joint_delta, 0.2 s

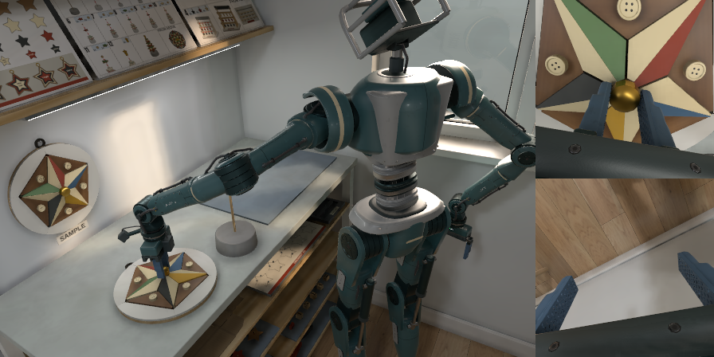R joints -44 38 -22 91 -163 36 -80, 39 -333 635, 0 2 -100, 95 33 1, 110. L joints 99 115 -125 71 94 -64 -165, 110 722 916, -1 1 -100, 86 -51 -1, 30. Torso joints 510. Base. Camera -879 750 1700, 82 -31 -48, -39 -92 -8

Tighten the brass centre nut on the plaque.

R500500500499501499500500 L498502504500500497498510
